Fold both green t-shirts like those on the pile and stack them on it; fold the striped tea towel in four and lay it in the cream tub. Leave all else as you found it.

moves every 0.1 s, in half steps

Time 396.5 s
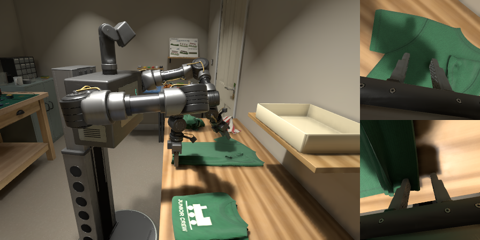C519 R499635470500600500505500400040e513538418 L572619518552581528547500412040e531524545

R500504500
R498506500
R498506500
hold
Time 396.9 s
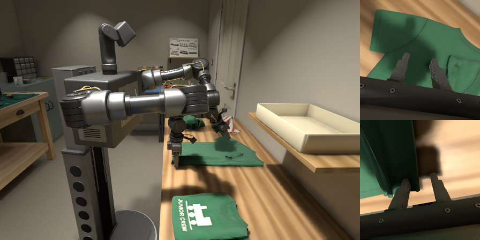C519 R499636470500600500505500400040e513539418 L572619518552581528547500412040e531524545

R500504500
R500506500
R500506500
R500500500
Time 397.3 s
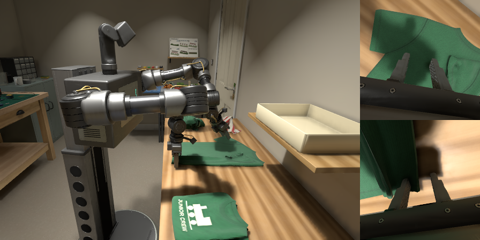C519 R499637470500600500505500400040e514539418 L572619518552581528547500412040e531524545

hold
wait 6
R500500498
R500502494
R501502490
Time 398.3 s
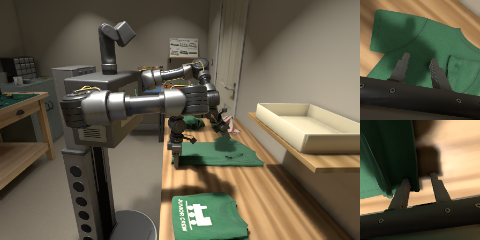C519 R499637470500600500505500400040e514539418 L572619518552581528547500412040e531524545

R501502486
R501502484
R503502484
R503502484
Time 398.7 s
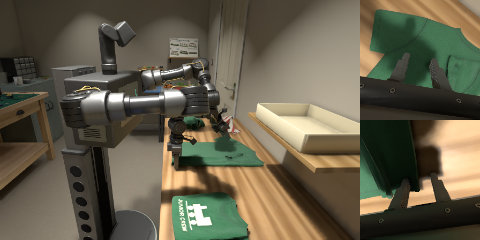C519 R499637467500600500505500400040e514539415 L572619518552581528547500412040e531524545

R503502484
R503502484
R503502484
R503502484
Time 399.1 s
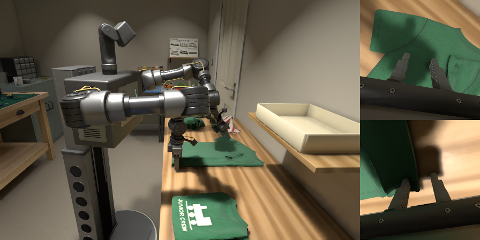C519 R499637465500600500505500400040e514539413 L572619518552581528547500412040e531524545

R503502488
hold
hold
R500502498
hold
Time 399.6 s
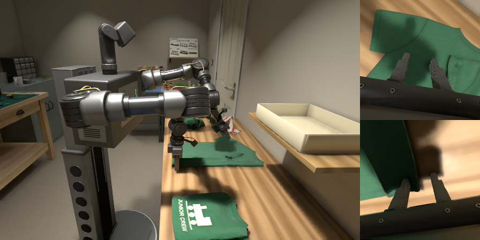C519 R500637464500600500505500400040e514539411 L572619518552581528547500412040e531524545

R500494498 L496496496500506504500
R502480496 L491488487498514508500
R502468496498500500500 L485480481497522514496
R502462496 L481476477497524516500
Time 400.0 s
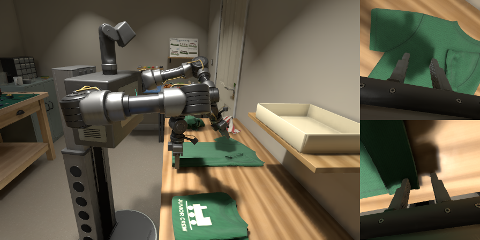C519 R500633463500600500505500400040e514537411 L571616516549584522539502408038e530522547

R502464494 L479478479497526516495
R509466490500500496500 L477482477497526516500
R513468489500502492496 L477484477499526516500
R515468487499502486500 L475486477501526516500
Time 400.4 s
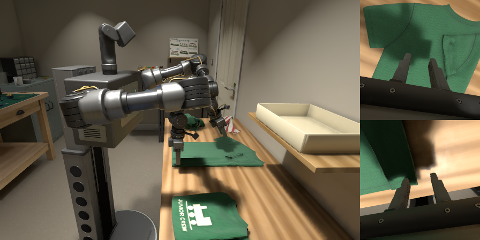C519 R502626461503600500505500400040e513531409 L566613512543589514522504403035e528519552

R521468481499502484494 L473486478501526516496
R527468476499502482500 L471484478501526516500
R534470468501504482500 L471486480501526516500
R538470462501504482500 L471486478501526516500
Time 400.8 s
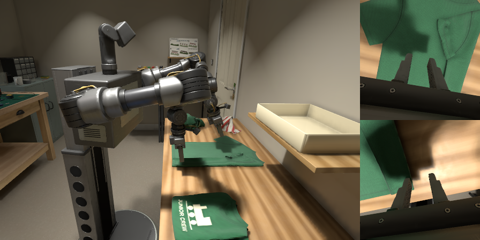C519 R506621457513599499503499400034e512525406 L562611508537593508507506400031e527516554

R544470458501504482495e490466461 L469486478503526516496
R551470453499502482500e484452465 L467486478503526514500
R555472449499502482500e482448461 L465488478503526514500
R559472443499502482500e481454453 L463488478501526516500
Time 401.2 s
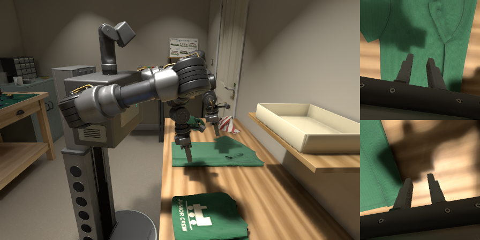C519 R515616449524597499501499400029e509517399 L556608504529596504490508401027e526514554

R564472437501504482496 L463488478501526516497
R570474432501504482500 L461490478501526516500
R572476428501504482497 L461490478503526516500e497484488
R576476424499502482500 L459490478503526516500e497484486
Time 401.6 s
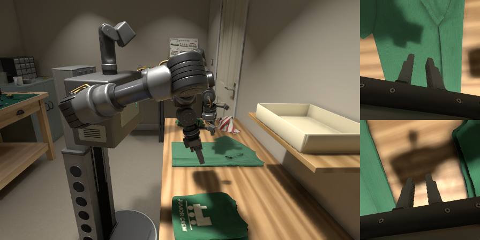C519 R529610435537593499499499400022e506514387 L548606500518598501470507405024e526512553

R580476422499502482500 L457492478503526516496e497486486
R585476419501504482500 L455494477501526516500
R570482432501504484500 L465496482501520512500
R540490460 L480496491
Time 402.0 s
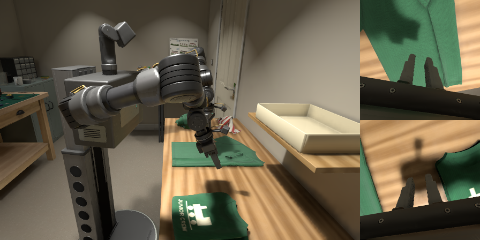C519 R543606421546589498497500400022e501514372 L541605496509600501456505411020e525510550

R513498489498500496497 L494498498500504502500
hold
L500500504
hold
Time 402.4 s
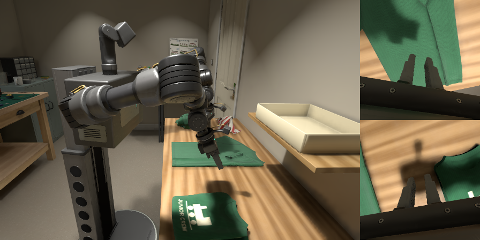C519 R544606421547588497497499400019e501515371 L540605496509600500455504411020e525509550

hold
hold
L500500500
hold
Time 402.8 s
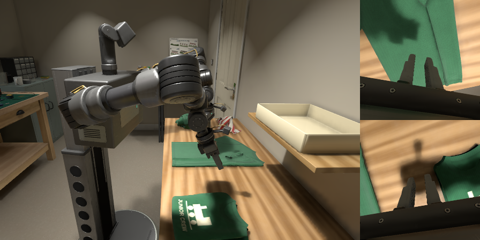C519 R544606421547588497497499400019e501515371 L540605496509600500455504411020e525509550

hold
B500500503
B500500512
B500500526
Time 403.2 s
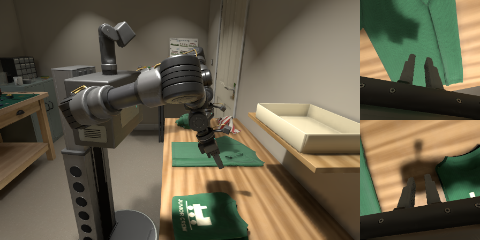C519 R545606423547588499499499400019e502515372 L540605498509600501457504410020e524509551

L500500504 B500500541
R500498506 B500500553
L500500506 B500500563
R500498504 B500500571
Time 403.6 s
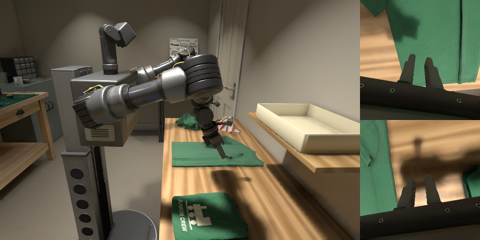C519 R552606445546588506514499401019e516515385 L535605518509600502471504404020e513510567

B499500577
R500500502500498500500 L498500502500498500500 B499500580
B499500580
B500500579
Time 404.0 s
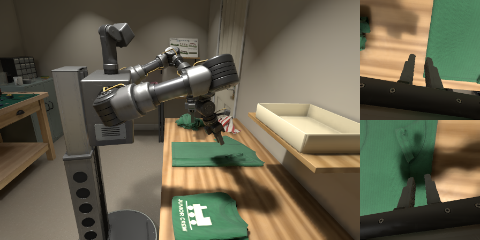C519 R555606477544588516537499407019e533515411 L521605545508600504494504400020e489510587

B499500571
B499500565
L500498496 B499500555
B499500545
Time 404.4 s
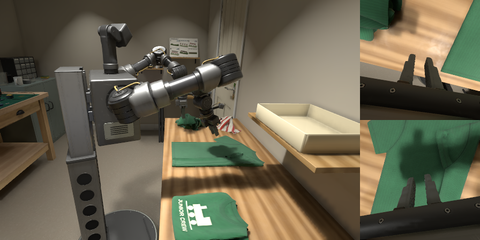C519 R552606500541588523551499414019e543515434 L509605561507600505510504401020e467510599

R500500498 B499500531
R500500496 L502500498 B499500516
R502500494502502500500 L504500496500502500500
R502500494
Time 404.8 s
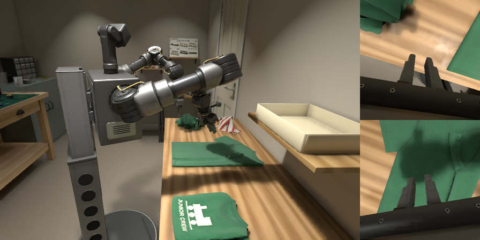C519 R550606508539588526556499417019e545515442 L504605567507600505516504401020e459510602

hold
L498500500
hold
hold
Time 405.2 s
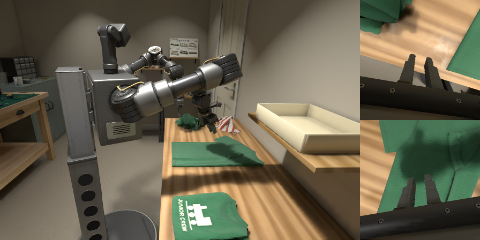C519 R550606507539588526555500417019e545515441 L503605566507600505515504401020e459510602

hold
R504502504 L498502494
R522512533502500498500 L493514476498502502500
R544526569504500494500 L489528451498504504500
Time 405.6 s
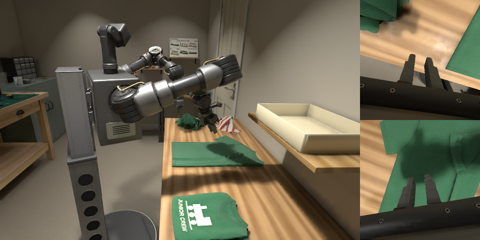C519 R551607509540588526555500417019e545516442 L503605565507600505515504401020e460510602

R559534589504500492500 L486538437496504506500
R561536592504500492500 L486542435496506506500
R557534585506500492500 L485540439496506506500
R552534581506500492500e491542556 L485538441498506506500
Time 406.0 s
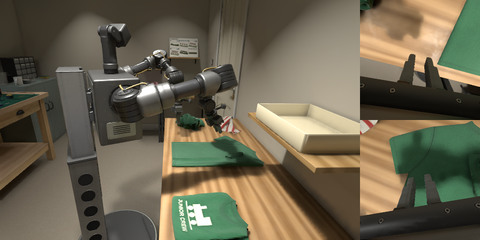C519 R564614527544585529555500417019e545525453 L500614552503600502511502401020e467515596

R548532577506498492500e489540553 L485538443498504506500
R546532571506498492500e487538551 L487536447496504504500
R542532566506500492500 L489538451496504504500
R539532562 L491536453498504502500
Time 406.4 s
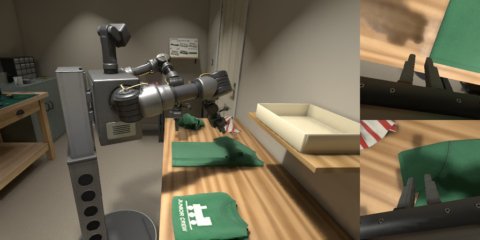C519 R572620540547582532555500417019e542532463 L498621542500600500508500400020e474521591

R535532558 L490536457
R533532554 L490534459500502500500
R529532550502500498500 L492536463500504500500
R527530548 L492534465
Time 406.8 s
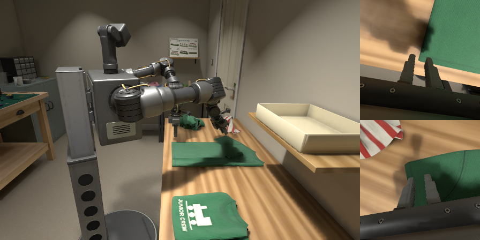C519 R578627550548582532555500417019e538540472 L496628535500600500506500400020e479526585

R524530543 L494534470
R520528537502500498500 L494532472500502500500
R513518523 L497522482
hold
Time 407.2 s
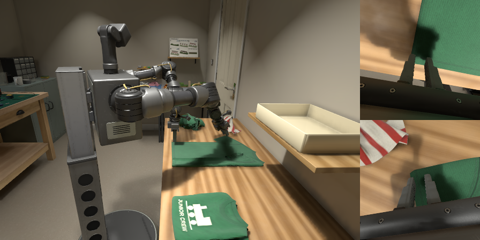C519 R582631556549581533555500417019e534547479 L495633530500600500505501400020e483531580

L500500498
hold
hold
R498506502 L498506502e500498500
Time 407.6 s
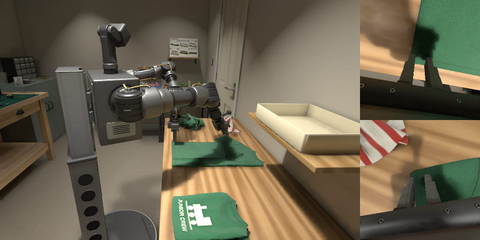C519 R582631556549581533555500417019e534548479 L495633530500600500505500400020e483532580

R498512504 L498510502
R496516504498498498500 L496514504
R498514504 L498514504498500500500
R496514504 L498516504
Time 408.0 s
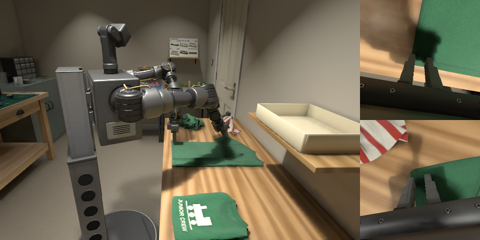C519 R581634557549581533556499417019e533549480 L495635531500600500505500400020e483533581

R496514502 L498514504
hold
hold
R500500500
hold
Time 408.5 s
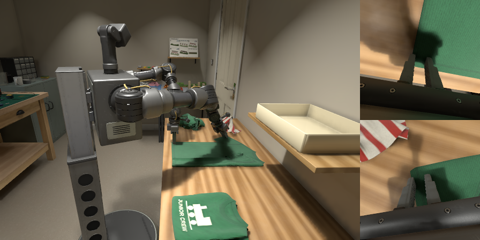C519 R581635557549581533556499417019e533551481 L494637531500600500505500400020e483534581

hold
L500502500
R502502500 L500504500
R502504500 L500506500
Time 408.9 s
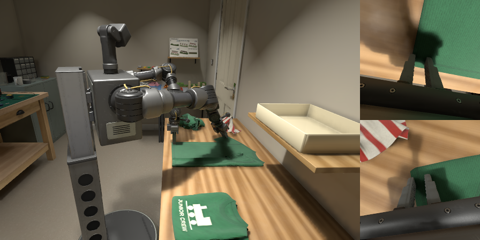C519 R581636557549581533556499417019e533551481 L495637531500600500505500400020e483535581

R502506502
R502504502 L498506500
hold
L500504500
R502506500 L500504500500502500500
R502506500500500500495 L500504498500502500495
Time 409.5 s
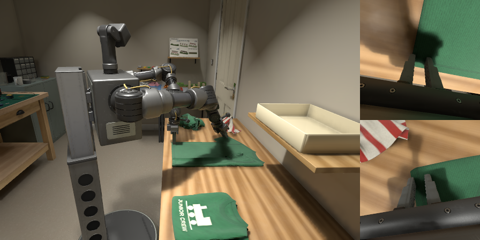C519 R581636557549581533556499417019e532552481 L494637531500600499505499400020e483535581

R502506498
R504506496500500502490 L500504496500500500490
L500504494
R504506494500500500497 L500506494500500500497
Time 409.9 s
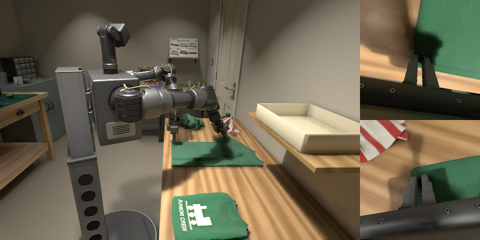C519 R582636557549581533556500417009e533552481 L494637531501600500505499400010e483535581

R504506494 L500506494
R504506494498500500495 L500504494500500500495
R506508494 L500504494
L500504496
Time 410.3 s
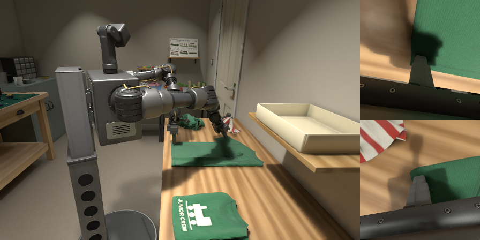C519 R582636556549580533556500417000e533552480 L494637530501600500504499400000e483535580

R502506496 L500506498
hold
R502508498
hold
L500504498
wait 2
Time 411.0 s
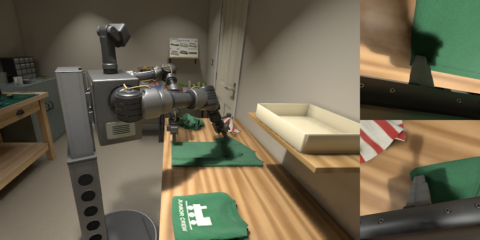C519 R582636556549580533556499417000e533552480 L494637529501600500504500400000e483535580

L500506500
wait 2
R500500498500504502500 L500498500500500502500
R500492498500510502510 L500490500500500502510
R500488498500516502507 L502488498500498502507
R500488498500518502515 L500488498502498502515
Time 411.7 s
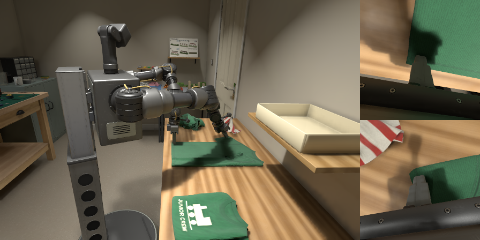C519 R583635556550581531553500415000e533551481 L495636529500600500504500400000e483534580

R500490498500522500500 L500490498
R500492498500526500521 L500494498500500500521
R500494500500530500500 L502496498
R502496498500530500509 L500498500500500500509
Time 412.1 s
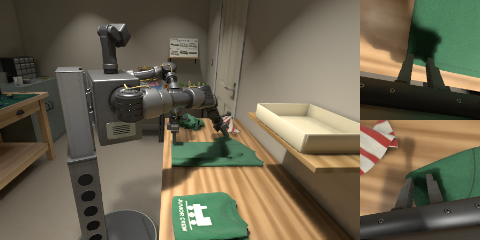C519 R583633555554581524540500408025e529552486 L495635529499600500505500400025e483533579

R502496500500530500500 L500498498
R502498498500528500506 L500498496500500500506
R502498498500524500500
R502500500500522500500 L498502498
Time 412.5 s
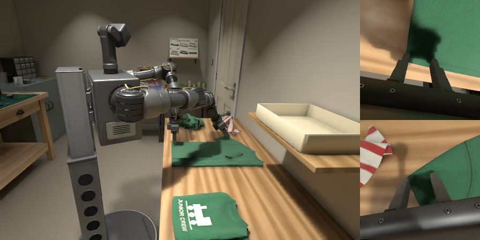C519 R583633555557581513522501402040e521556494 L495634528499600500505500400040e483533579

R500506504500516498500 L498508498
R500516500500512498500 L498514498
R500516494498506500500
Re481516509 L500506500
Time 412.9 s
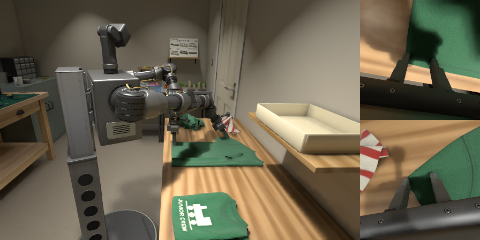C519 R583634555558581508512501401040e510563501 L495636528499600500505500400040e484534579

Re498500500
Re502496496
Re500498498
Re500500498
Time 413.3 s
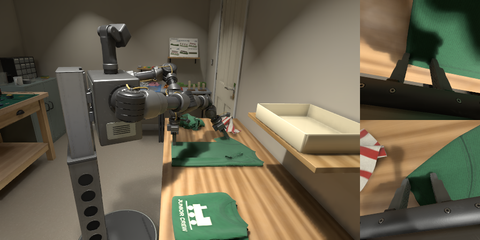C519 R583635555558581507512500401040e510563501 L495636528499600500505500400040e484535579

hold
R500500498
R502502496500498498500 L500500498
R504504494500494498500 L500502498500502498500
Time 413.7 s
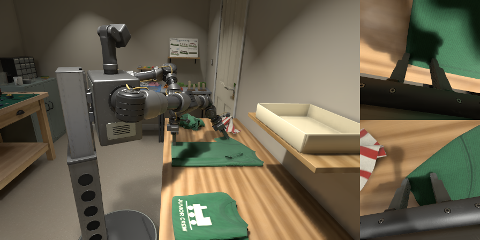C519 R583635555558581507512500401040e512562500 L495636528499600500505500400040e484535579

R506502494500492498500 L500504498
hold
hold
hold
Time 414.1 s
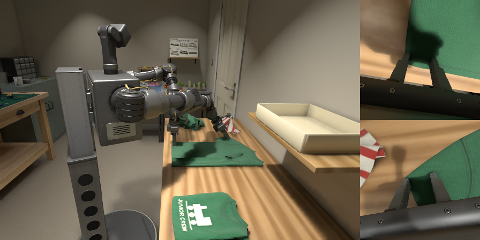C519 R584635554558581509515500401040e517559497 L495637528500600500504500400040e484535578

hold
R500500500
R502502500 L500502500
L500504500
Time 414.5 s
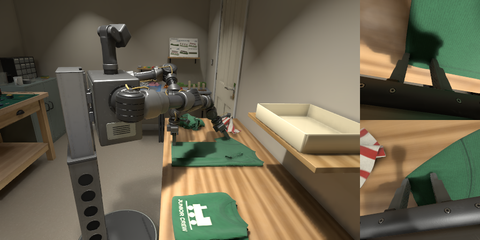C519 R584635554558581509515500401040e517559497 L495637528500600500504500400040e484535578

R502504500 L500506500
R502504500 L500506500
L500506500
R502504500500500500494 L500506500500500500494
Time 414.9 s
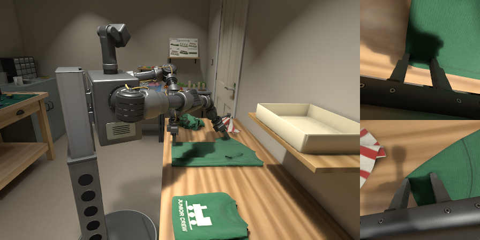C519 R585636554558581509515500401040e516560497 L495637528500600500505500400040e484536579

R504506498 L500506498
R504506496500500500490 L500506496500500500490
R504506492 L500506496
R503506490500500500494 L500506496502500500494
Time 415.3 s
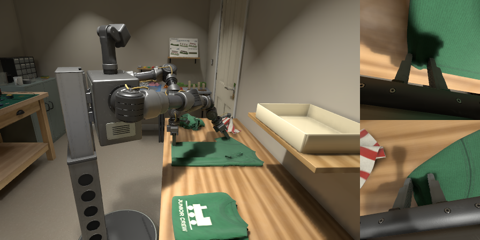C519 R585636554559580509515500401025e517560497 L495637527501600500505500400025e484536578

R502506492 L500506494
R502506492500500502495 L500506494500500502495
R504508492 L500506492
R502508492498500502495 L500504494500500500495
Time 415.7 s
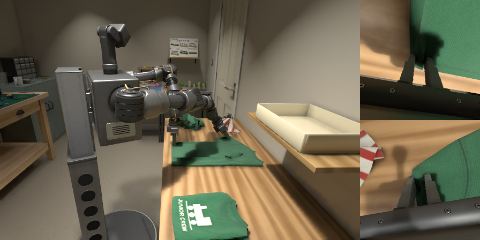C519 R585636553559580510516501401015e519558495 L495637526500600500505500400015e485536577

R502506492 L500504494
R502508492498500500495 L502506494500500500495
R503508490 L502506492
R502508492500500502497 L500506492500500500497
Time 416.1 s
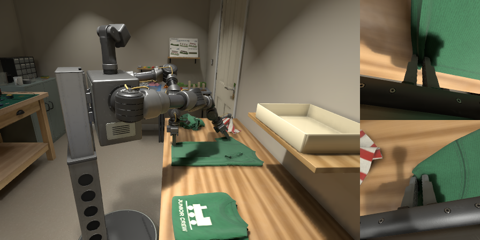C519 R585636552559580509516500401006e520558494 L495637525500600500505500400007e485536576

R503508490 L500506492
R503508490500500502495 L500504494
R503508490 L502506494
R502508492 L502506494
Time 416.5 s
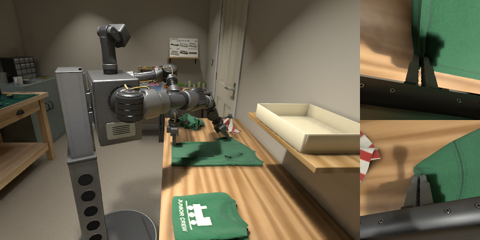C519 R586636551559580510516501401003e522556492 L495637524500600501505500400007e485536575

L500504494
hold
L502506496
L502506498
R502510496
hold
